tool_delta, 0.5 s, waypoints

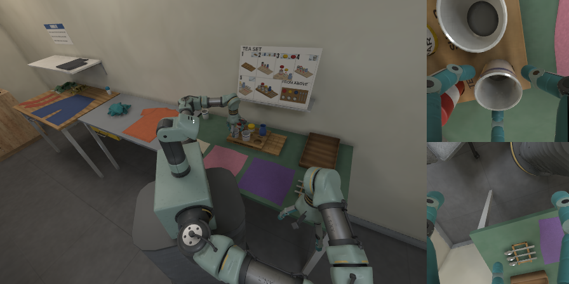R 238 695 313, 0 100 0, -18 0 98, 142, tips 0 -82 147, 71 41 147, -71 41 147. L 44 823 1023, 0 100 0, -27 0 -96, 68, tips 0 42 146, 36 -21 146, -36 -21 146. Base. Camera 892, -8 66 75, 99 13 0

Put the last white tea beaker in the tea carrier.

R500500500 L498500458500500499501t500500500i500500500m500500500 B500500500
